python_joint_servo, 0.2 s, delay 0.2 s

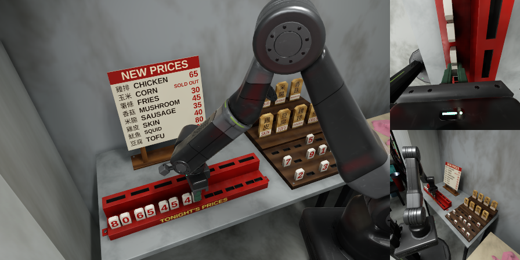R joints -77 46 94 0 40 -34, 225 445 22, 0 0 -100, 93 36 0, 11. Torso joints 490. Base. Camera -294 399 685, 79 5 -61, 3 -100 -5
arm.servo_j([-1.351, 0.807, 1.636, 0.004, 0.702, -0.589])
arm.gripper.move(0.011)
torso.move(0.490)
base.move(0.000, 0.000, 0.000)

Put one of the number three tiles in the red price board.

arm.servo_j([-1.350, 0.808, 1.635, 0.004, 0.701, -0.590])
arm.gripper.move(0.028)
